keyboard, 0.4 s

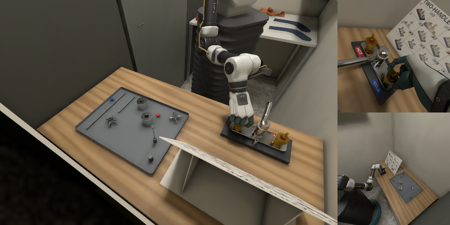R 272 515 375, 12 99 1, 4 0 -100, 13, tips -4 26 125, 34 65 125, 6 44 70, -10 40 63, -22 40 57. Base. Camera 589, -3 76 65, 100 4 0

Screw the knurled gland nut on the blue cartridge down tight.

> f1 x13 thumb 9 4 0 index -5 -6 -2
